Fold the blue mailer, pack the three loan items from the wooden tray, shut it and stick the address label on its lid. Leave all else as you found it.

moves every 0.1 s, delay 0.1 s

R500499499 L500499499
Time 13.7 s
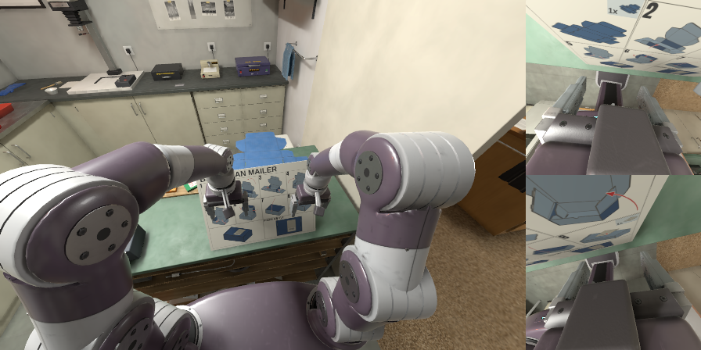C547 R541646337500600499599500513094e544541286 L475632326500600500599500514094e457540269 E493546

R500498499 L500498499
R500494499e500495500 L500494499e500495500
R500489499e500489500 L500489499e500489500
R499484499e500483501 L500484499e500483501
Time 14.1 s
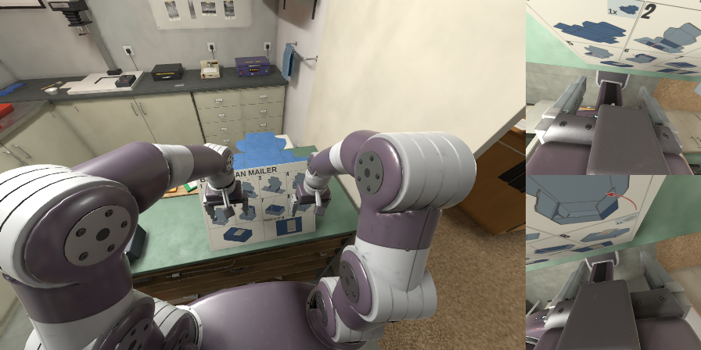C547 R541646337500600499599500513094e544542286 L476631326500600500599500514094e457541269 E493546

R499479499e500480500 L499480499e500480500
R500474499e500478498 L499475499e499478499
R500472499e500477496 L500472499e499478497
R500475499e500478498 L500475499e500478499
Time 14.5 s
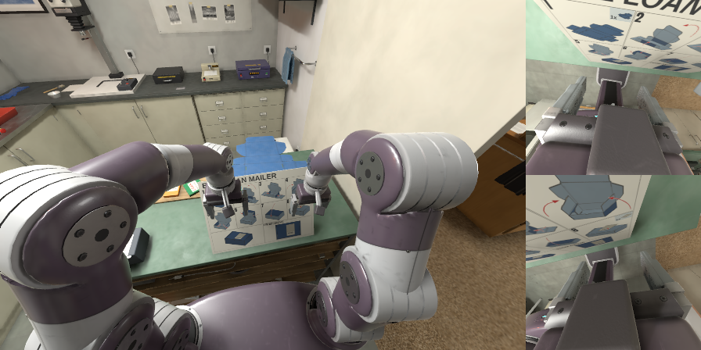C547 R541645337500600499599500513094e544542286 L475631326500600500599500514094e457541268 E493546

R500478499e500479501 L500478499e500478500
R500479500e500479501 L500479499e500478500
R499479499e500479500 L500478499e500479500
R499477499e500478499 L499477499e500479500
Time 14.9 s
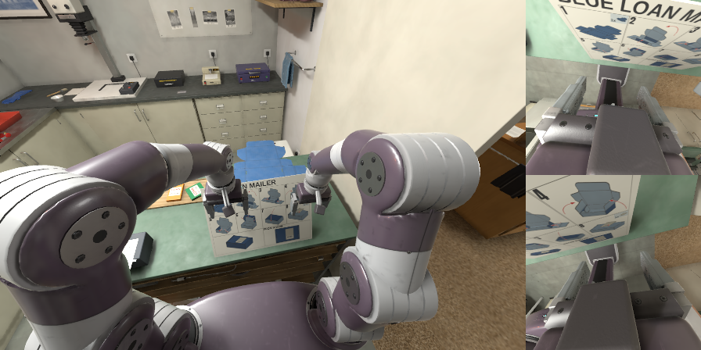C547 R541645337500600499599500513094e544542285 L476630326500600500599500514094e457541268 E493546

R500478498e500478500 L499479499e500479500
R500478499e500479500 L500479499e500479500
R500479499e500479500 L500479499e500479500
R500478499e500479500 L500478499e500479499
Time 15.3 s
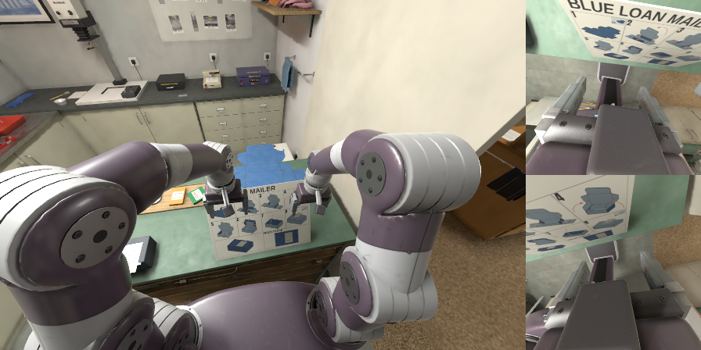C547 R541644337500600499599500513094e544542285 L476630326500600500599500514094e457541268 E493546

R500479499e500479501 L500479499e500479500
R500478499e500479500 L500478499e500479500
R499478499e500479500 L499478499e500479500
R499478499e500479500 L499478499e500479500
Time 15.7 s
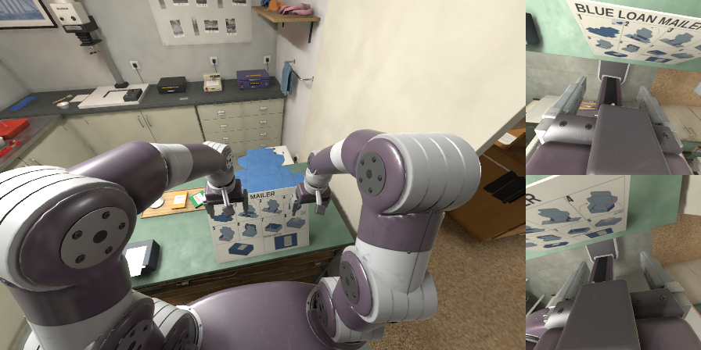C547 R541644337500600499599500513094e544542285 L476630326500600500599500514094e457541268 E493546

R500479499e500479501 L500479499e500479500
R500479499e500479501 L500479499e500479500
R500478499e500479500 L500478499e500478500
R500478499e500479500 L500478499e500478500
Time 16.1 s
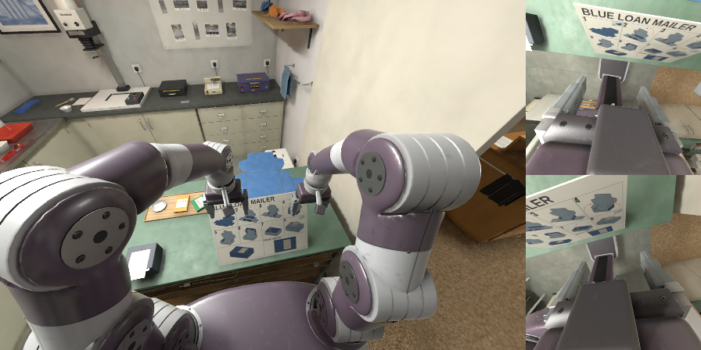C547 R541645337500600499599500513094e544542285 L475630326500600500599500514094e457541268 E493546

R500479499e500479500 L500479499e500479500
R499482499e500480502 L500482498e500480501
R499486499e500482504 L499486499e501481502
R500492499e500489503 L499492499e501488502
